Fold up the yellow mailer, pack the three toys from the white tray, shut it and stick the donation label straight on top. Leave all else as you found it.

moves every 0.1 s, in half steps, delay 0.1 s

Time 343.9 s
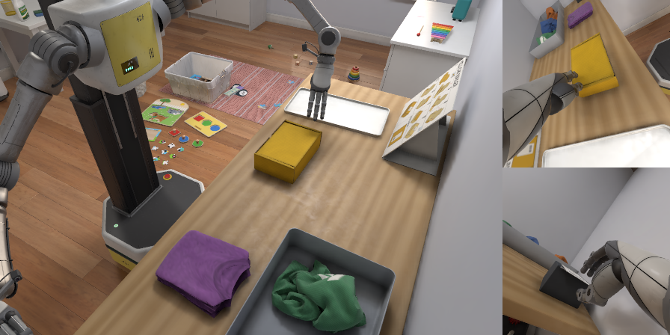C542 R387695323567557453547418467028t515529633i526572635m507574635r489543571e316671433 L562682548504598520521479596039t530395601i529345605m505335611r481344606e516588615

R498498502t499497501i500503500r500500501
hold
hold
R498496502t500501500
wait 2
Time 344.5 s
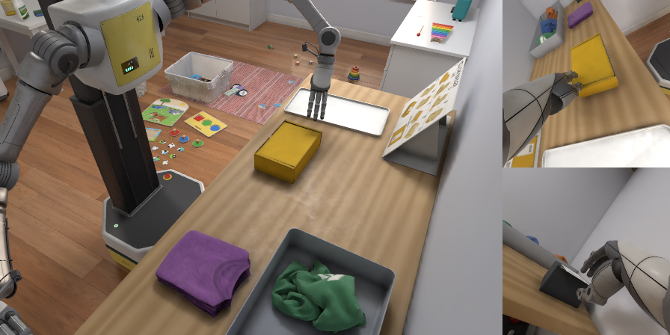C542 R386695322567557453547418467032t515526634i526575635m507575635r489543572e316671433 L562682548504598520521479596039t530395601i529345605m505335611r481344606e516588615

R508498499
R517498493
R521496490
R521496490
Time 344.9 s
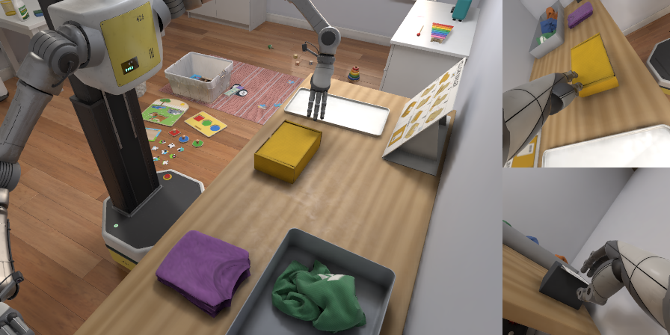C542 R389695321567557453547418467032t515527634i526575635m507575635r489543572e318671431 L562682548504598520521479596039t530395601i529345605m505335611r481344606e516588615

R519498492
R519498492
R519496492
R519496492
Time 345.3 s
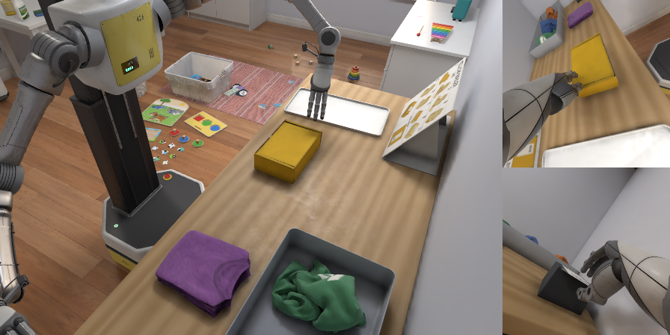C542 R394695319567557453547418467032t515527634i526575635m507575635r489543572e322671429 L562682548504598520521479596039t530395601i529345605m505335611r481344606e516588615

hold
hold
hold
R500496502
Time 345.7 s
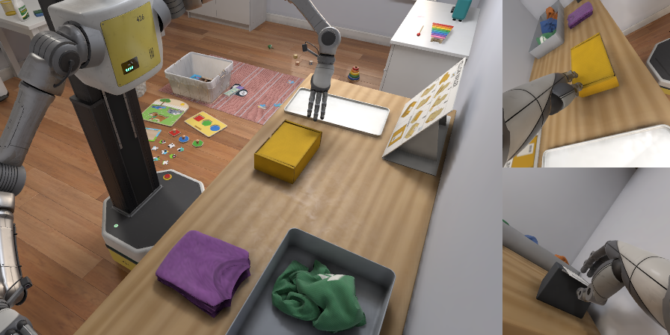C542 R395695318567557453547418467032t515527634i526575635m507575635r489543572e323671428 L562682548504598520521479596039t530395601i529345605m505335611r481344606e516588615

Rt500501500m500499500
Rt501505500i500496500m500496500
hold
Rm500495500
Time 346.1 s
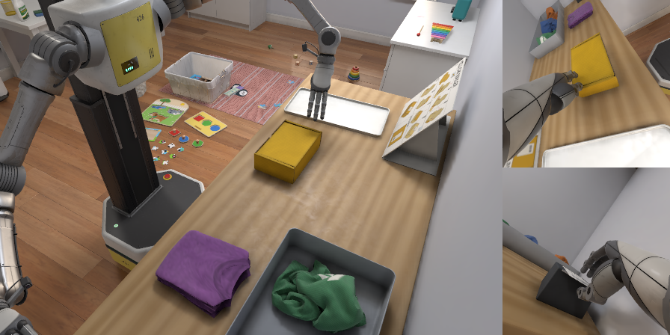C542 R395695318567557453547418467028t515529634i526573635m507573635r489543572e323671428 L562682548504598520521479596039t530395601i529345605m505335611r481344606e515588615

R498498502t501503500i500496500m500495500
Rt500503500i500496500
Rt500503500i500496500m500495500
Rt501503500i500496500m500495500
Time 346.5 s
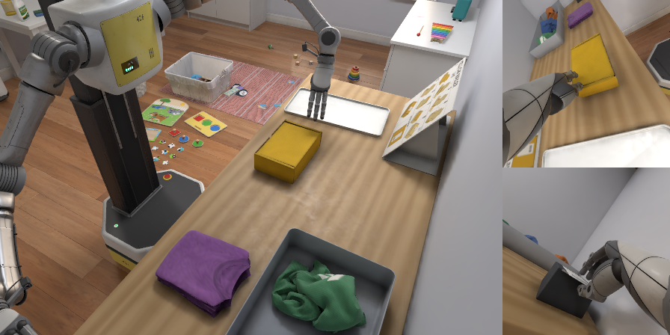C542 R395695318567557453547418467018t516533634i526568635m507567635r489543572e323671428 L562682548504598520521479596039t530395601i529345605m505335611r481344606e516588615

Rt501503500i500496500m500495500
Rt501504500i500496500m500495500
Ri500496500m500495500
Rt501503500i500496500m500495500
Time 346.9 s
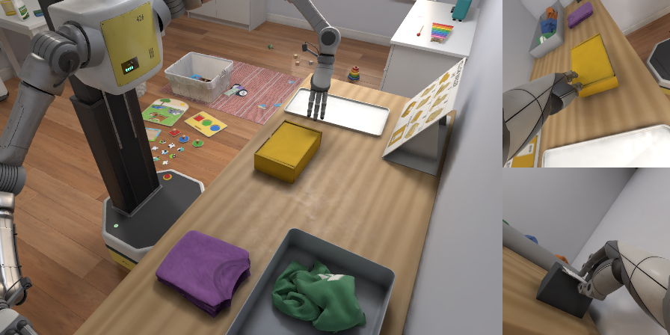C542 R395695318567557453547418467008t516538634i526563635m507560635r489543572e323671428 L562682548504598520521479596039t530395601i529345605m505335611r481344606e516588615

Rt501503500i500496500m500495500
Rt501504500i500495500m500496500
Rt500499500i500495500m500500499
Rt500501500m500498499
